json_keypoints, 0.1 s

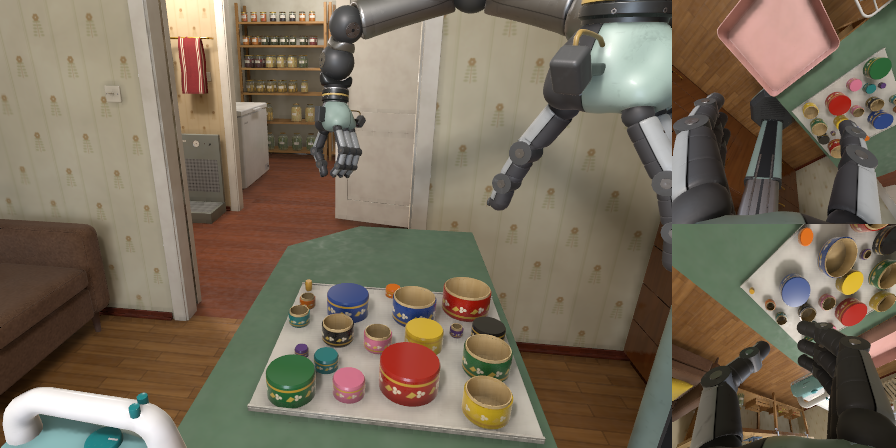R 330 -699 327, 19 17 -97, -18 97 14, 32, tips 0 -26 145, 23 24 146, 0 23 146, -23 23 146. L 554 -85 441, 0 0 -100, 0 -100 0, 126, tips 0 76 145, 23 -74 147, 0 -74 147, -23 -74 147. Base. Camera 932 54 564, -59 -73 -36, -78 63 0
{"right": {"points": [307.4, -720.4, 443.1, 334.6, -724.6, 323.5, 325.3, -674.3, 330.8], "thumb": [0.0, -25.9, 145.1], "index": [23.0, 23.5, 146.4], "middle": [0.0, 23.5, 146.4], "ring": [-23.0, 23.5, 146.4]}, "left": {"points": [554.0, -84.7, 561.2, 553.9, -157.6, 441.1, 553.9, -11.5, 441.3], "thumb": [0.0, 75.8, 144.9], "index": [23.0, -74.1, 146.5], "middle": [0.0, -74.1, 146.5], "ring": [-23.0, -74.1, 146.5]}, "base": [0.0, 0.0, 0.000]}

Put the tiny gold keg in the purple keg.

{"right": {"points": [294.6, -735.1, 385.5, 324.0, -736.7, 266.3, 308.8, -687.5, 273.3], "thumb": [0.0, -26.6, 144.4], "index": [23.0, 23.6, 146.3], "middle": [0.0, 23.6, 146.3], "ring": [-23.0, 23.6, 146.3]}, "left": {"points": [554.3, -84.8, 560.8, 554.2, -157.8, 440.7, 554.2, -11.7, 440.9]}, "base": [0.0, 0.2, 0.000]}
